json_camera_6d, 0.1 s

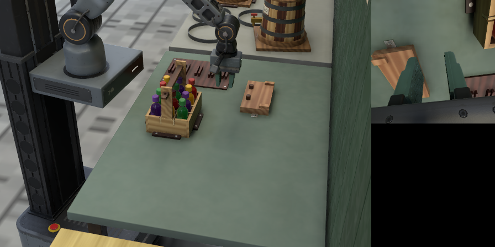R 130 -138 1741, 0 83 56, -97 -13 20, 31. Base. Camera 993, -1 -83 -56
{"arm": {"position": [0.130, -0.138, 1.741], "rotation": [-0.237, 0.543, -0.805, -0.971, -0.130, 0.199], "gripper": 0.031}, "base": [0.000, 0.000, 0.000]}

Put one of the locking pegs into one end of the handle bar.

{"arm": {"position": [0.170, -0.136, 1.779], "rotation": [-0.238, 0.546, -0.803, -0.971, -0.126, 0.202], "gripper": 0.031}, "base": [0.000, 0.000, 0.000]}
